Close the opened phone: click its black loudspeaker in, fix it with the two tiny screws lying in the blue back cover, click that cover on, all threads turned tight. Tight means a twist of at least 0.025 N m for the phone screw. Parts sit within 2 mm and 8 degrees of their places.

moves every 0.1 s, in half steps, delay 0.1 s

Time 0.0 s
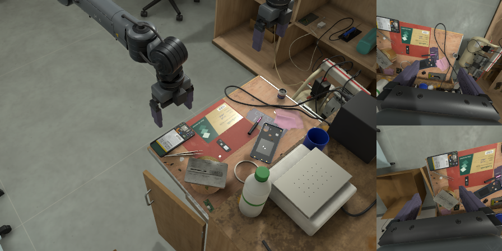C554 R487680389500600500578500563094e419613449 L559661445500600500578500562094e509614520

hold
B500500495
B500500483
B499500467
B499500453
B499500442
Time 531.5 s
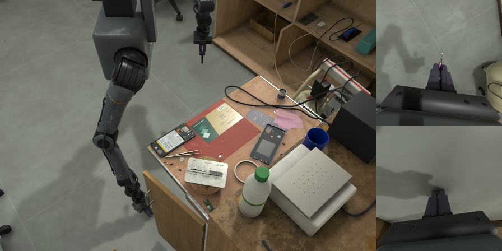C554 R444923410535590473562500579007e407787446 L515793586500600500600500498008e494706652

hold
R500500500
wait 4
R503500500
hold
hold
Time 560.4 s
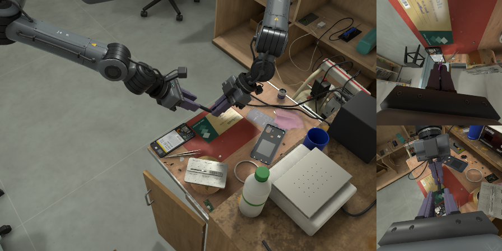C554 R503693410569570519526500404026e385615410 L518709414435574482526500404008e572628497

R515514506
R531530508
R535536510
R535536510
R533534508
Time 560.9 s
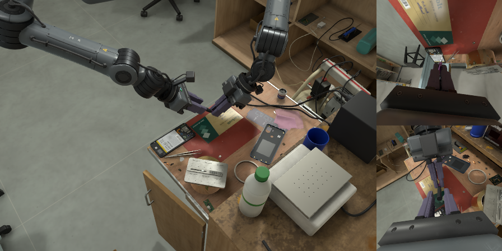C554 R509699412568570519526500404026e391618411 L518709414435574482526500404008e572628497

R531532508 L499500498
R518520506
hold
R499500498
R499500498500500500474
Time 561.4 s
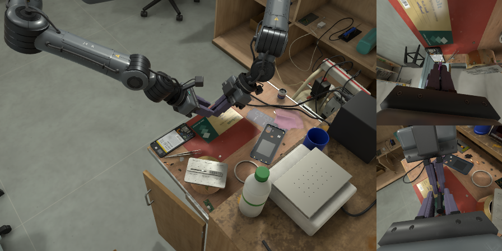C554 R514704413569570519526500404026e398623412 L518709414435574482526500404008e572628497

hold
hold
hold
hold
hold
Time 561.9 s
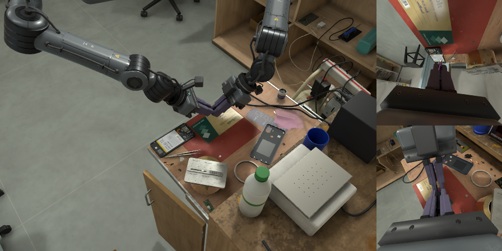C554 R514704413569570519526500403011e398623412 L518709414435574482526500404008e572628497

hold
hold
L500500500500500500516
hold
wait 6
L517480504
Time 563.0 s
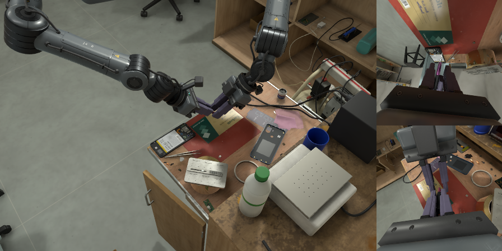C554 R514704413569570519526500404011e398623412 L518709414435574482526500404024e572628497

R499500498498500501500 L532462510
R489502493491492505500 L533464508
R476506487485482510500 L521476506
R468508480480478514500 L510488502
R468508480480476514500
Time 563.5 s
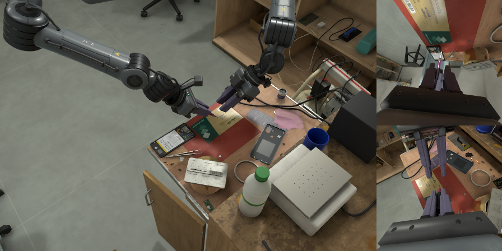C554 R511705412565574519533495406011e399620412 L524702416435574482526500404024e574625501

R469508482482476516500
R469508482482476516500
R466508482482476516500
R465508480482476516500 L497502500500500500494
R465508480483474517500 L487506498
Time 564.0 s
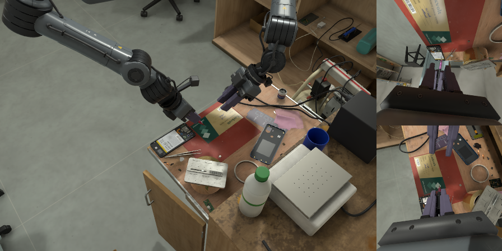C554 R502707406549586517555485418011e403611414 L524701416435574482526500404024e574624501

R466508479483474517500 L473512496502498499500e498500488
R466508479483476517500e519486510 L447524493502494496500e493506485
R463508479483476517500e516496507 L424536488502492493500
R462508480486474517500e516498507 L412544488504492492494
R463508479486476517500 L412542488502494490500
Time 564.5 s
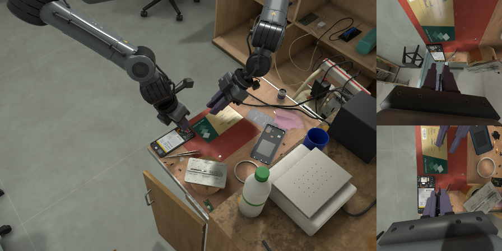C554 R492710401531594512576484437011e408606417 L513707414438576481530500404018e572627497

R465506477487476519500e523492512 L413540487501494492496
R462506477487474519500e523494512 L416540487502492493500
R459508477487476519500e523494512 L422542488502492493497
R461508478488476520500 L430542489502494493500
R466508479489478518500 L448542491
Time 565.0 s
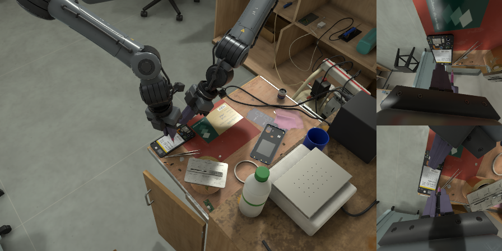C554 R482712394511599505591492459011e414604420 L489719411446581479536500407000e564634484

R474512482492484515500 L465542493500498497500
R485518492496492508500 L476542494
R496522498 L483540496
R500514500 L492524496
R500504500 L499508498
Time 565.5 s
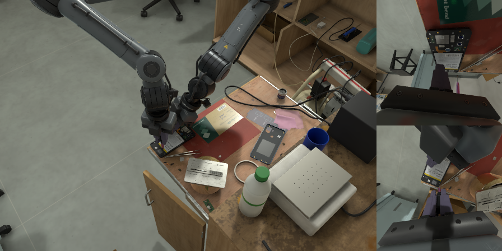C554 R476716391500600500596500471011e418605422 L479730409448583479537500407000e557641477

hold
hold
hold
R500500500
hold
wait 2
